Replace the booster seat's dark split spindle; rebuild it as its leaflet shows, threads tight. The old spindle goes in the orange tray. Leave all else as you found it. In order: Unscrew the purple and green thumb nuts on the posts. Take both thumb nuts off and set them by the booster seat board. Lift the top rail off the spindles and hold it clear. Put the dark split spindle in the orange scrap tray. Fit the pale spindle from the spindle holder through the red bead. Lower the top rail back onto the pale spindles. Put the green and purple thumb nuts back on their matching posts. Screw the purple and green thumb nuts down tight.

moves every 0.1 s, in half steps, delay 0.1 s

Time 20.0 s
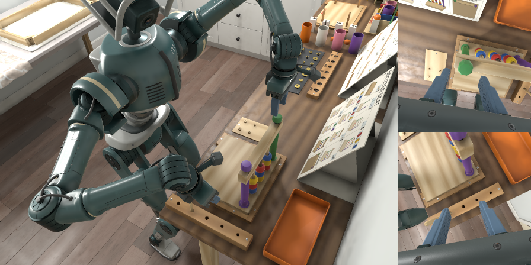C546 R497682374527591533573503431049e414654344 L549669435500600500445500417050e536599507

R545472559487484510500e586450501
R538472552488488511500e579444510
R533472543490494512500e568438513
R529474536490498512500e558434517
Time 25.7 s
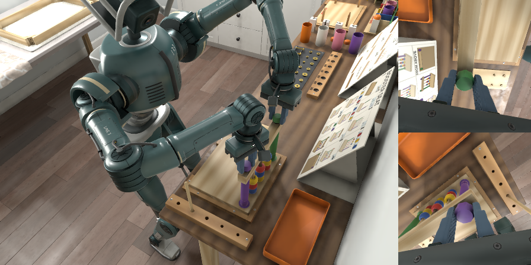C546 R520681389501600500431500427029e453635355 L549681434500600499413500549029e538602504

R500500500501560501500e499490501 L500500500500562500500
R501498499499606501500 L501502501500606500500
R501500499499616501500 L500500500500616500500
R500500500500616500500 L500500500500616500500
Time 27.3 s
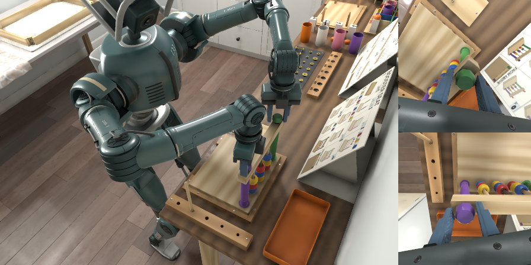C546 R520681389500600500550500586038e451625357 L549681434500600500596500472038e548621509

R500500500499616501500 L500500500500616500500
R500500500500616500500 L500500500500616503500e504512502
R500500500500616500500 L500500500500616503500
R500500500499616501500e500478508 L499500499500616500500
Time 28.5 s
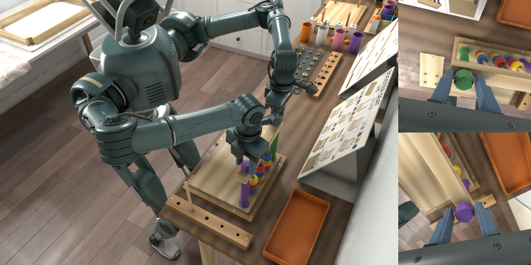C546 R520681389500600500567500426038e451618359 L549681434500600500444500417038e551628509

R500500500500454500500 L500500500501454499500e496488498
R500500500500412500500e502510496 L500500500501410499500
R500500500500388500500 L499500499500388500500
R500502500501384499500 L497500500500384500500
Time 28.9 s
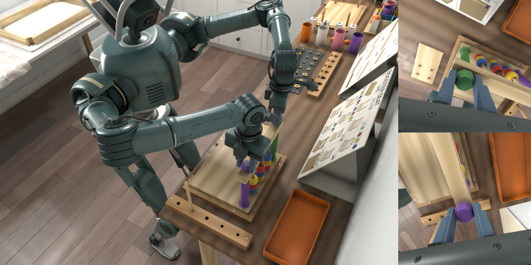C546 R520681389500600500592500460029e451620359 L549681435500600500483500401029e550626510

R500502500501384499500 L499500499501384499500
R500502500501384499500 L499500499501384499500e493482496
R500502500501384499500 L499500499501384499500
R500502500501384499500e503512497 L499500499501384499500
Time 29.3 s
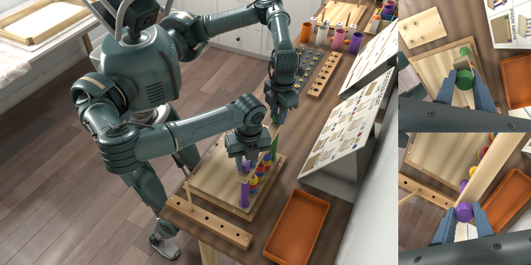C546 R520681389500600500591500541029e452624357 L549681435500600500562500421028e549623509

R500502500501384499500 L499500499500384500500
R499502501501384499500 L499500499500384500500e492478497
R500502500501384499500 L499500499501384499500
R500502500503384500500 L499500499501384499500
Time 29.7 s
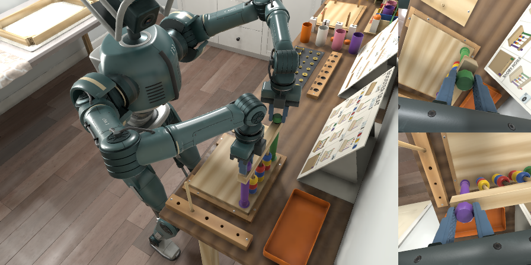C546 R520681389500600499531501595029e452626357 L549681435500600500600500493028e548619509

R499502501503384500500 L499500499501384499500
R499502501504384499500 L499500499501384499500
R499502501504384499500e499510496 L500500500501384499500e487474495
R499502501503384500500 L500500500501384499500
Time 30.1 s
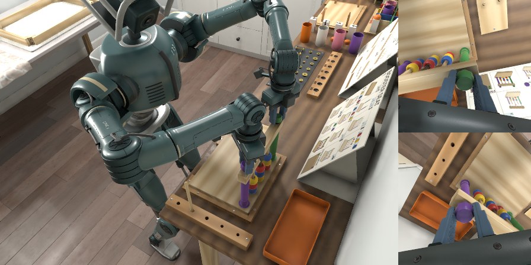C546 R520680389500600499451501587029e452629356 L549681435499600500572501569028e546615509

R499502501501384501500 L500500500501384499500
R500502500501384501500 L500500500501384499500
R499502501501382501500 L500500500501384499500
R499502501501384501500 L500500500503384497500e480470488
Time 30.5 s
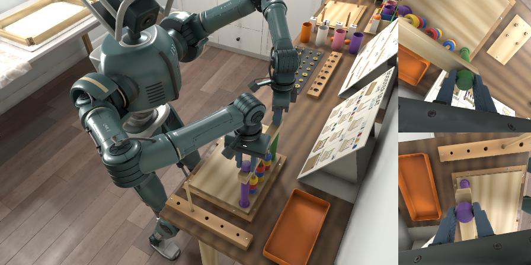C546 R520680389501600499402501522029e453632355 L549681434499600499497501600028e544610508

R499502501501384501500 L500500500503384500500
R499502501501384501500e501510499 L500500500503384500500
R499502501501384501500 L500500500503384500500
R499502501501398501510 L500498500503398500510
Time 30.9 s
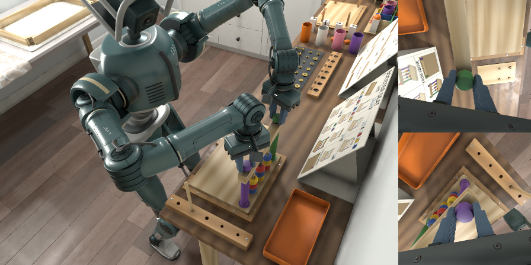C546 R520680389501600499418500442029e453634355 L549681434500600499424501565028e539604506

R500502500501476501500 L500500500501476501500
R500502500501560501500e499492501 L500500500500562500500
R500500500501606501500 L501500501500608500500
R500498500499616501500 L501500501500616500500e517524509
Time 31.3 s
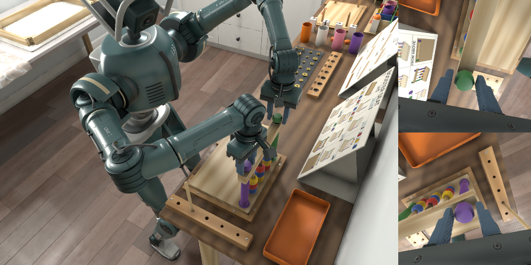C546 R520681389500600500419500442039e453634355 L549681434500600500424500565038e541606506

R501498499499618501500 L500500500501616501500
R500500500500616500500 L500500500501616501500
R500502500500616500500 L500500500499616501500
R500500500499616501500e497484503 L500500500499616501500
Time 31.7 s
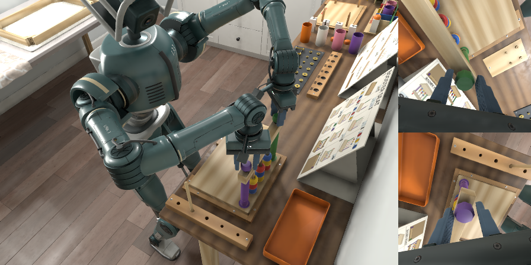C546 R520681389500600500402500521039e452632355 L549681434500600500498500600038e544612508

R500498500499616501500 L500500500500616500500
R500498500500616500500 L500502500500616500500e510518502
R499500499500616500500 L500500500499616501500
R500500500499616501500 L499500499499616501500
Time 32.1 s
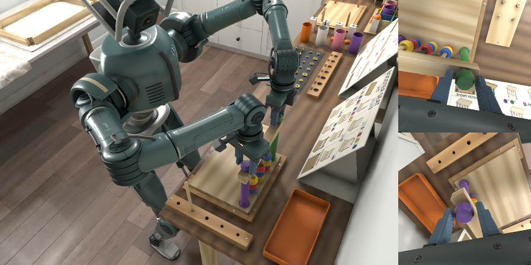C546 R520681389500600500451500587039e452629356 L549681434500600500573500569038e546616509

R500500500499616501500 L500500500500614500500
R500500500499616501500e498482504 L500500500500616500500e506516500
R500500500500616500500 L500502500501616501500
R500500500500616500500 L500500500500616503500
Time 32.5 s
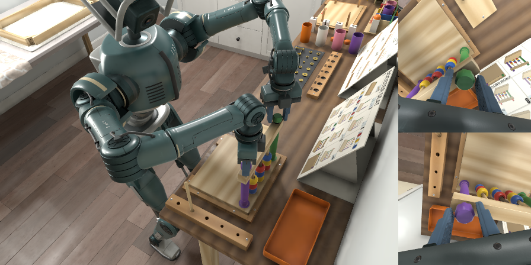C546 R520681389500600500531500595039e452626357 L549681434500600500600500492038e548620509

R500500500499616501500 L500500500499616501500
R500500500499616501500 L500500500499616501500e504512502
R501500501500616500500 L499502501500616500500
R500498500500616500500e498478507 L500500500500616500500
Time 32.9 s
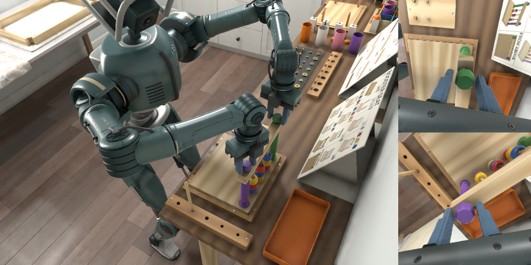C546 R520681389500600500591500540039e451623357 L549681435500600500561500421038e549624509

R500500500499616501500 L500500500500616500500
R500500500499616501500 L500500500499616501500
R500500500500614500500 L500500500500616503500
R500498500500608500500 L500500500501608501500e503512497
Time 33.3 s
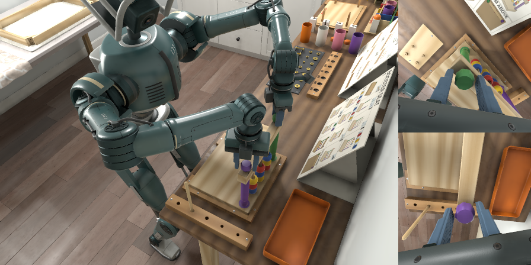C546 R520681389500600500591500459039e451619359 L549681435500600500483500402038e551627509

R500500500500570500500 L500500500500568500500
L499500499500526500500
R500500500500504500500 L500500500500504500500
hold
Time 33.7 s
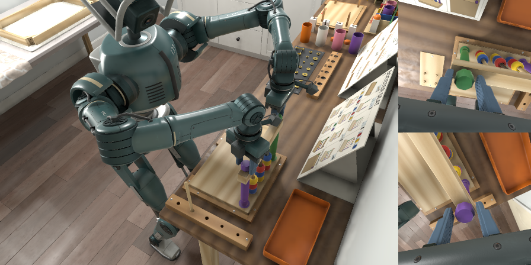C546 R520681389500600500567500426039e451618359 L549681434500600500445500417038e551628509

L500500500
R500500500500492500479 L500500500500492500480
R500500500500454500500 L500500500500454500500
R500500500500410500500 L500500500500412500500
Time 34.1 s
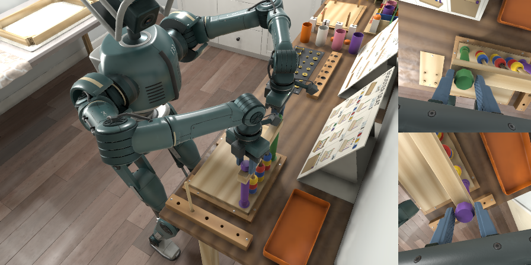C546 R520681389500600500576500435029e451618359 L549681435500600500456500410029e551628509

R500500500500388500500e502514496 L499500499500388500500e494482500
R500500500501384499500 L499500499501384499500
R500500500501384499500 L499500499501384499500
R500500500501384499500 L499500499501384499500
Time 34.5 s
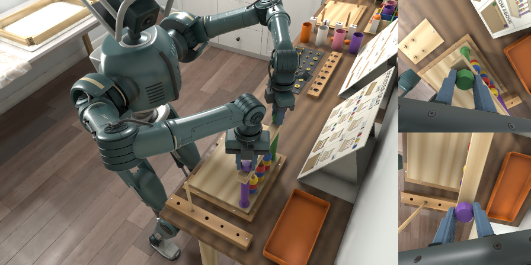C546 R520681389500600500599500511029e451622358 L549681435500600500535500406028e550625509

R499500501501384499500 L500500500501384499500e494482497
R499500501501384499500 L500500500501384499500
R499500501501384499500 L500500500501384499500
R499500501503384500500 L500500500501384499500
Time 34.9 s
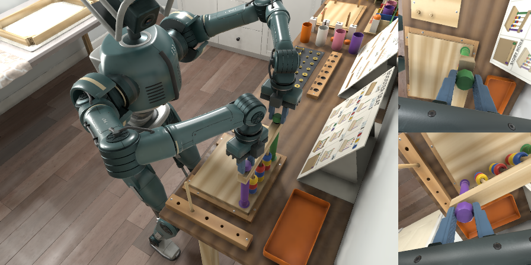C546 R520680389500600499559500581029e452625357 L549681435500600500593500463028e549621509

R499500501503384500500e500510497 L499500499501384499500e490478496
R499500501503384500500 L500500500501384499500
R499502501503384500500 L500500500501384499500
R499502501503384500500 L500500500501384499500
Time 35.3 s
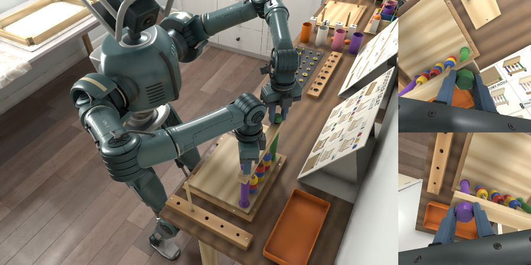C546 R520680389500600499479501598029e452628356 L549681434499600500590501544028e547618509

R499502501503384500500 L500500500501384499500e489474494
R499502501503384500500 L500500500501384499500
R499502501503384500500 L500500500501384499500
R499502501503384500500 L500500500501384499500
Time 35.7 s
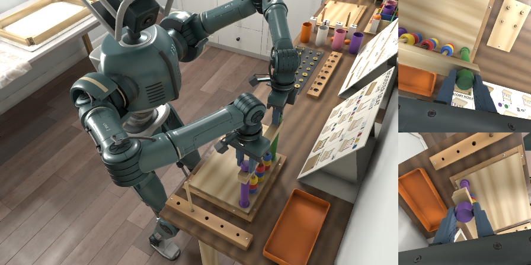C546 R520680389501600499414501551029e452631355 L549681434499600499528501596028e545613509

R500502500501384501500e501508499 L500500500503384500500e482472490
R499502499501384501500 L500500500503384500500
R499502499501384501500 L500500500503384500500
R500502500501384501500 L500500500503384500500
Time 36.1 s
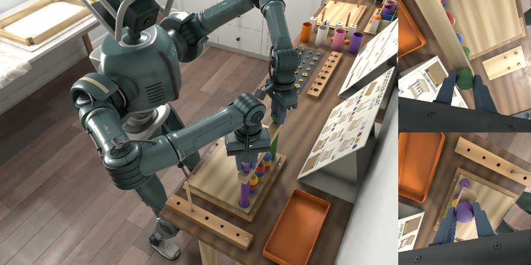C546 R520680389501600500405500470029e453633355 L549680434500600499448501585028e542607507

R500502500501384501500 L500500500503384500500
R500502500501398501510 L500500500503400500510
R500502500501476501500e501496501 L500500500503476500500
R500502500500562500500 L500500500501560501500
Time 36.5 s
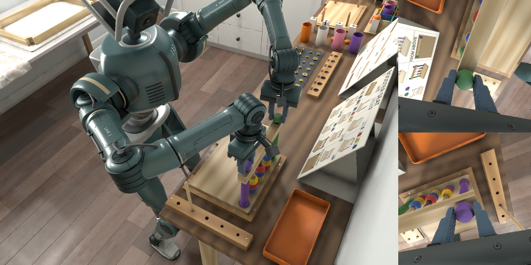C546 R520681389500600500437500422039e453635355 L549681434500600499409501543038e539604505

R500498500500608500500 L500500500501606501500
R500498500500616500500 L500500500500616500500
R501498499499616501500 L500500500500616500500
R500500500499616501500 L500500500499616501500e514522506
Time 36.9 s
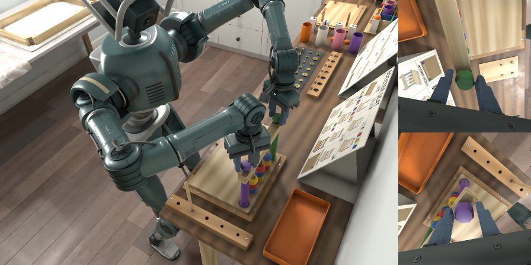C546 R520680389500600500400500491039e453633355 L549680434500600500467500594038e543609507

R500500500500616500500 L500500500499616501500
R500500500500616500500e496484501 L500500500500616500500
R500500500500616500500 L500502500500616500500
R500500500499616501500 L500502500500616500500
